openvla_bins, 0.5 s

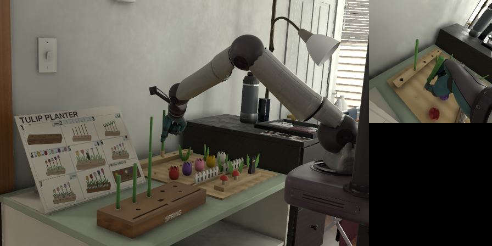R -78 58 1656, -39 88 27, 28 -16 94, 0, tips 15 36 124, 16 56 126, 7 45 63, -10 42 56, -22 41 51. Base. Camera 495, 5 -98 -17

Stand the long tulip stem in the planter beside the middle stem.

136 144 35 128 125 128 0 128 128 128 128 128 128 128 128 128 128 128 128 128 128 128 128 128 128
